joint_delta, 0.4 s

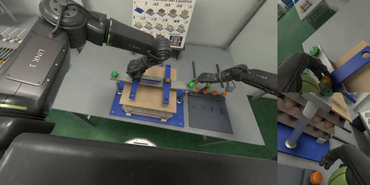R joints 76 54 -111 63 -36 45 93, 515 -342 813, 0 2 -100, 41 91 1, 38, tips 15 20 125, 24 73 126, 7 73 125, -10 40 66, -22 39 60. L joints 100 3 -116 85 -89 100 -19, 464 54 952, 0 -1 -100, -14 -99 1, 18, tips 14 -31 124, 25 -64 125, 5 -63 124, -10 -40 60, -21 -39 54. Torso joints 460. Base. Camera 90 3 1413, 50 5 -86, 10 -99 0

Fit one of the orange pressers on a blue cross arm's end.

R498498501496502501498501t500500500m500500500r500500500l500500500 L549603462732246329202486t502489497i498507498m501503499r500499497l500499498 B500500500
